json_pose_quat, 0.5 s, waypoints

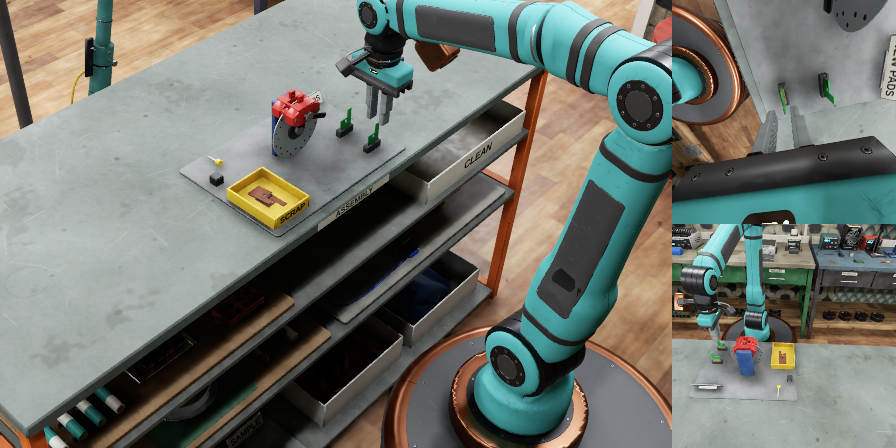R 513 -47 83, 0 0 -100, 100 6 0, 19. Camera -399 1029 1071, 51 -54 -67, -70 -71 4
{"arm": {"position": [0.513, -0.047, 0.083], "rotation": [0.000, 0.687, 0.727, -0.001], "gripper": 0.019}}

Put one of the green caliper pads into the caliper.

{"arm": {"position": [0.513, -0.048, 0.059], "rotation": [0.000, 0.690, 0.724, -0.002]}}
